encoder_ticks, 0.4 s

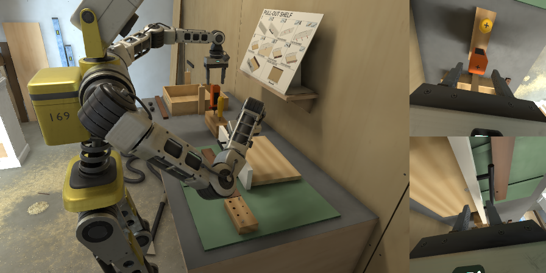R joints 47 13 -44 88 60 -89 145, 479 14 948, 5 49 -87, -100 9 -1, 36. L joints 109 48 -117 57 108 -87 -87, 542 420 1064, 0 0 -100, -100 5 0, 66. Torso joints 467. Base. Camera 73 -743 1431, 30 83 -48, 94 -33 2
2578,2198,1547,3052,2729,1039,3697,36,3293,2592,715,2700,3271,1061,1057,66,467,0,0,2048

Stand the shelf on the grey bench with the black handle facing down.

2565,2190,1542,3040,2716,1059,3695,33,3293,2592,716,2699,3271,1061,1057,66,467,0,0,2048
